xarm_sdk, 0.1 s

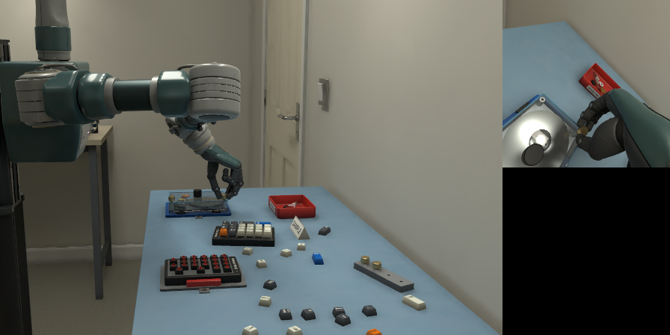R 441 65 905, 0 0 -100, 99 16 0, 8, tips 15 33 124, 23 55 125, 7 56 125, -10 43 56, -22 42 51. Base. Camera 296 -1285 1246, 15 97 -20, 99 -15 1
arm.set_servo_cartesian([440.5, 65.1, 904.5, 179.9, -0.1, 99.3])
arm.set_gripper_position(69)
arm.move_thumb(14.6, 32.9, 123.8)
arm.move_index(23.3, 55.2, 124.7)
arm.move_middle(6.6, 56.2, 124.6)
arm.move_ring(-10.2, 43.4, 55.8)
arm.move_little(-21.7, 41.5, 50.6)
base.move(0.0, 0.0, 0.0)

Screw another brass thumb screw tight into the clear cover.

arm.set_servo_cartesian([440.4, 65.2, 903.2, 179.9, 0.4, 72.8])
arm.set_gripper_position(0)
arm.move_thumb(15.8, 44.2, 120.3)
arm.move_index(22.4, 51.7, 123.5)
arm.move_middle(5.9, 50.7, 121.9)
arm.move_ring(-10.3, 43.0, 55.7)
arm.move_little(-21.0, 40.7, 51.2)
base.move(-0.1, 0.0, 0.0)
